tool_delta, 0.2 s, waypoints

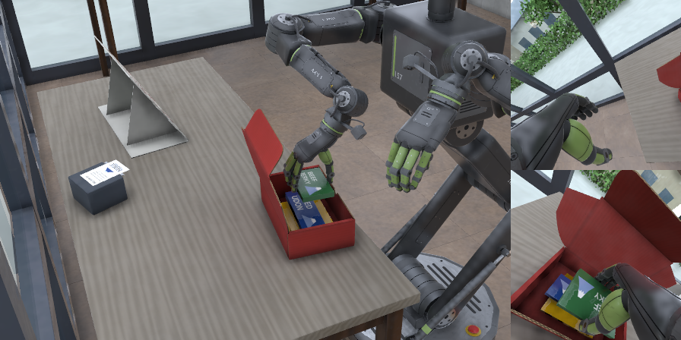R 83 850 1263, 1 100 0, -97 1 -24, 76, tips 15 2 125, 21 94 127, 4 92 125, -12 92 122, -27 90 109. L 246 639 962, -1 100 0, 77 1 63, 70, tips 15 -4 125, 21 -89 126, 4 -90 126, -12 -89 121, -27 -92 108. Base. Camera 975, -4 54 84, 100 7 0

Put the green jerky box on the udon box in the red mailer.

R500512517500500500485t499512501i500500500m501491499r500498500l500501500 L500499500500500500501t500500500i500499500m500500500r500500500l500500500 B500500500
